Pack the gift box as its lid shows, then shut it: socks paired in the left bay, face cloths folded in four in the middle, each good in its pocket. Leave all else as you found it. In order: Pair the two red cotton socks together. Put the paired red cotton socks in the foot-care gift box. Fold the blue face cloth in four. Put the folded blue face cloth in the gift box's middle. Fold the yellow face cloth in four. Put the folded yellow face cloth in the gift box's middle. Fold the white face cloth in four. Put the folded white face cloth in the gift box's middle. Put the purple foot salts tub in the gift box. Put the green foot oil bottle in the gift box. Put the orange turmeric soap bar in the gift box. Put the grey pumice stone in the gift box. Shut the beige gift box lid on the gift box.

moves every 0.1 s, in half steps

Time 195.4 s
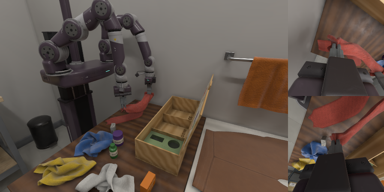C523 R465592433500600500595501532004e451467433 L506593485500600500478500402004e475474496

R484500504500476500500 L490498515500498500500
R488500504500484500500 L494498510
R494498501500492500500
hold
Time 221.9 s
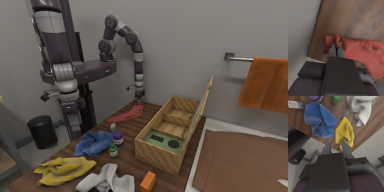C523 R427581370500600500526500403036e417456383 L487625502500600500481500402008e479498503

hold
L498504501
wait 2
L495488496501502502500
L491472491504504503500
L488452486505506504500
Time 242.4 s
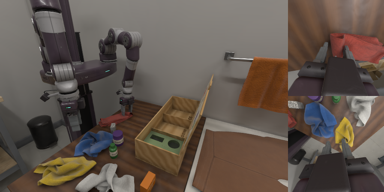C523 R427581370500600500526500403036e417456384 L465625465493599493426490433052e481500455

L498500501
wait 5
L499502503
hold
hold
hold
L498502501500500500494
L497500499
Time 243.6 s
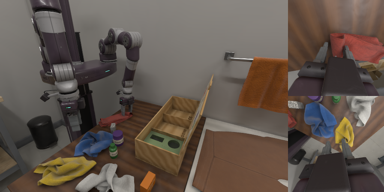C523 R427581370500600500526500403036e417456384 L465625465492599493426490433047e481500455

L495500498500500500494
L495502498
L495502498500500500490
L494500497500500500490
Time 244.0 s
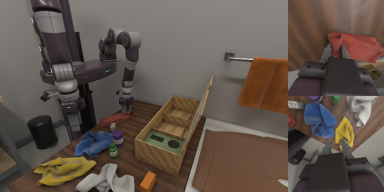C523 R427581370500600500526500403036e417456384 L464625464492599493426489433031e480500454

L494500497502500499496
L494502497
L494502497499500498492
L495500498
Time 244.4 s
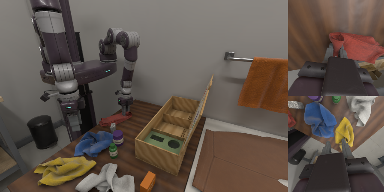C523 R427581370500600500526500403036e417456384 L463624463493599493426490433020e478500453

L495500498500500500494
L494502497
L494502497500500500494
L492500497
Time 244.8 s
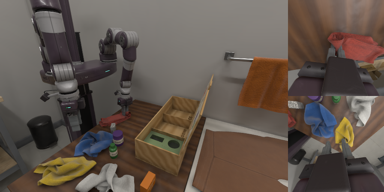C523 R427581370500600500526500403036e417456384 L462624462493599493426490433011e477500452

L493500499500500500495
L496502500500500500495
hold
hold
L498500501
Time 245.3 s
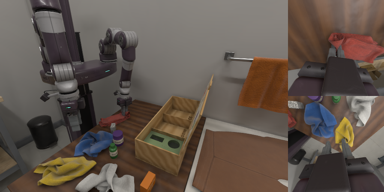C523 R427581370500600500526500403036e417456384 L461624462493599493426490433008e476500451

hold
L498502501
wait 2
L499498503
hold
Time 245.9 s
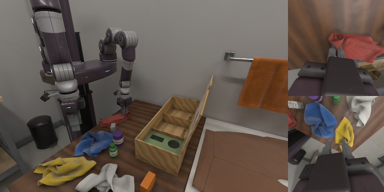C523 R427581370500600501526500403036e417456384 L461624462493599493426490433008e476499451

hold
hold
hold
L499498503
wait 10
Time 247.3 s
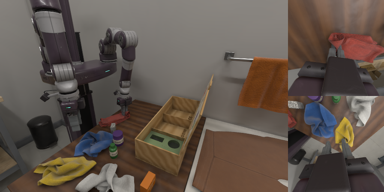C523 R427581370500600501526500403036e417456384 L461624462493599493426490433008e476499451

L511492503502496499500
L525480505503494496500
L539466506504490495500
L549454508508488494500
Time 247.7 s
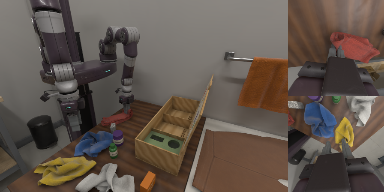C523 R427581370500600501526501403036e417456384 L467619462495600495430493429008e478494454

L555446510510486493500
L555446510508486494500
L552448509503486494500
L551448512502488495500
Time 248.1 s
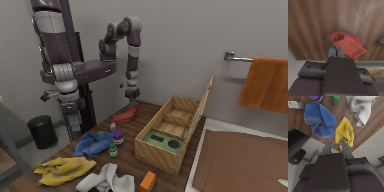C523 R427581370500600501526501403036e417456384 L479608464500600499437499423008e481482461

L552448513500488496500
L552446513500488496500
L549448515501488497500
L548448513499490498500
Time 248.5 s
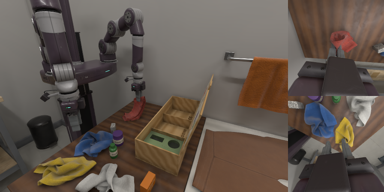C523 R427581370500600501526501403036e417456384 L490597466502600499443500418008e483471470

L541456513499490498500
Re498500501 L532468510498492496500e508472520
Re498500501 L527472508498494496500e510478515
L528470510499494498500e504478520
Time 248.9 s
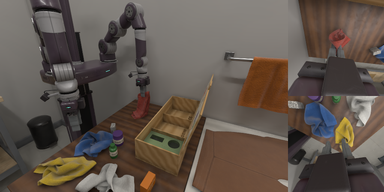C523 R427581370500600500526500403036e417456383 L497590468504600497448500415008e484464476

L536460513499490498500e497472529
L544448515498490496500
L544442515500490496500
L541438514499492494500
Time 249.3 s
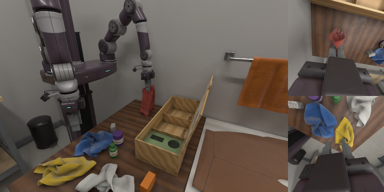C523 R427581370500600500526500403036e417456383 L505580470506600497453500412008e482457483

L538436512496496493500
L532434510495498491500
L530430509495500491500
L530430509494500489500
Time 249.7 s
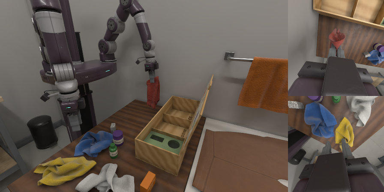C523 R427581370500600500526500403036e417456383 L513565472512599493455500411008e475448491

L534434505494500489500
L543442500497498490500
L556456491498500492500
L564472484496500493500
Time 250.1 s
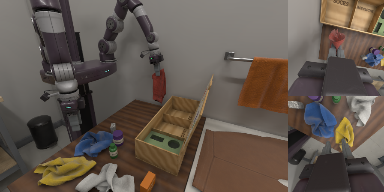C523 R427581370500600500526500403036e417456383 L523554471519598491454500411008e471444495

L568486478
L567494476498500496500
L567498474497500495500
L566500475
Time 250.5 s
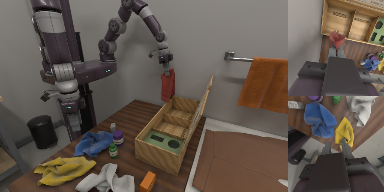C523 R427581370500600500526500403036e417456383 L538553466521597489455500411008e477449493

L566504475497500495500
L564512475
L561524479499498498500
L551540485502498504500
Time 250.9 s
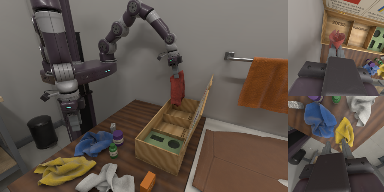C523 R427581370500600500526500403036e417456383 L549556461522597488455500411008e486457490

L538556491505500509500
L525566496507500512500
L518570500507500512500
L514566502506500511500
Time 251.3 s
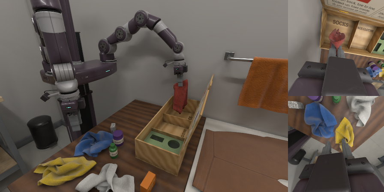C523 R427581370500600500526500403036e417456383 L557571459513599493455500411008e496471486

L510550502505500509500
L505530502503500505500
L501512502
hold
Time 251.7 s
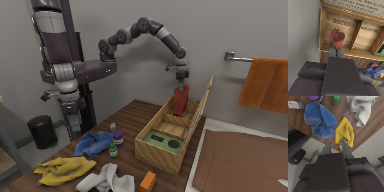C523 R427581370500600500526500403036e417456383 L558577459509599495454500411008e500480484

hold
hold
hold
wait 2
L498498501
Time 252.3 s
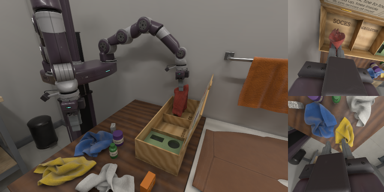C523 R427581370500600500526500403036e417456383 L558577459509599495454500411008e500479484

L498498501502498499500
hold
L499500503502500499500
L503502505506500499500
